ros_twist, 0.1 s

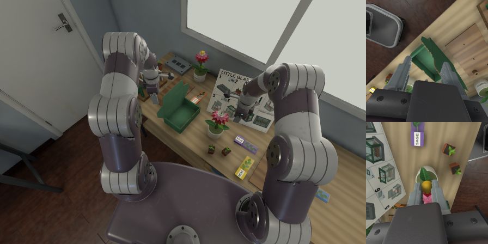R 498 -124 1085, 0 -1 -100, -99 11 -1, 20. L 490 307 1117, -1 -1 -100, 97 26 -1, 60. Base. Camera 8 20 1798, 48 14 -87, 28 -96 0

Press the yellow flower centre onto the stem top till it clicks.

right_twist: {linear: {x: 0.015, y: 0.107, z: 0.017}, angular: {x: 0.01, y: -0.03, z: 0.02}}
right_gripper: {position: 0.000}
left_twist: {linear: {x: 0.000, y: 0.000, z: 0.000}, angular: {x: 0.00, y: 0.00, z: 0.00}}
left_gripper: {position: 0.060}
cmd_vel: {linear: {x: 0.000, y: 0.000}, angular: {z: 0.00}}
